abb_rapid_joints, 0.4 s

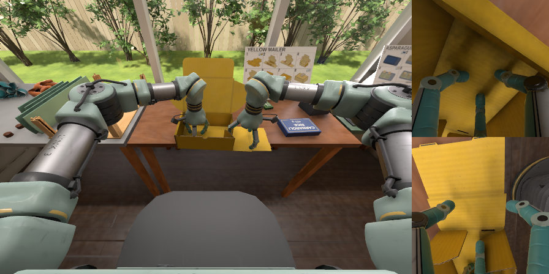R joints 97 35 -98 99 -120 100 71, 523 -169 787, 7 0 -100, -78 62 -5, 98, tips 0 -56 147, 48 28 146, -52 29 146. L joints 94 13 -99 75 -116 100 88, 566 46 761, 1 1 -100, 54 84 1, 47, tips 0 35 145, 26 -15 144, -26 -15 144. Torso joints 186. Base. Head 0 46. Camera 103 -1 1223, 69 0 -72, 0 -100 0
T_ROB_R: MoveAbsJ [97.0,35.0,-98.4,99.0,-119.5,100.2,71.0], vmax, fine, tool0;
T_ROB_R: g_MoveTo 97.7;
T_ROB_R: Set_thumb [0.0,-55.6,146.5];
T_ROB_R: Set_index [48.2,28.2,146.4];
T_ROB_R: Set_middle [-51.6,29.0,146.2];
T_ROB_L: MoveAbsJ [93.6,13.3,-99.1,75.1,-116.1,99.8,87.8], vmax, fine, tool0;
T_ROB_L: g_MoveTo 47.3;
T_ROB_L: Set_thumb [0.0,35.3,145.3];
T_ROB_L: Set_index [25.7,-14.7,144.2];
T_ROB_L: Set_middle [-26.0,-15.0,144.4];
Set_torso [186.4];
Set_base [0.0,0.0,0.0];
Set_head [0.0,46.0];

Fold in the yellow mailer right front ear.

T_ROB_R: MoveAbsJ [95.4,31.2,-96.9,106.2,-122.0,101.0,82.0], vmax, fine, tool0;
T_ROB_R: g_MoveTo 113.0;
T_ROB_R: Set_thumb [0.0,-61.9,146.5];
T_ROB_R: Set_index [54.2,31.6,146.4];
T_ROB_R: Set_middle [-60.4,33.6,146.0];
T_ROB_L: MoveAbsJ [92.1,13.3,-99.2,74.5,-116.0,98.8,87.3], vmax, fine, tool0;
T_ROB_L: g_MoveTo 58.1;
T_ROB_L: Set_thumb [0.0,37.2,145.9];
T_ROB_L: Set_index [31.7,-18.0,146.8];
T_ROB_L: Set_middle [-32.3,-18.4,146.9];
Set_base [-0.1,0.0,0.0];
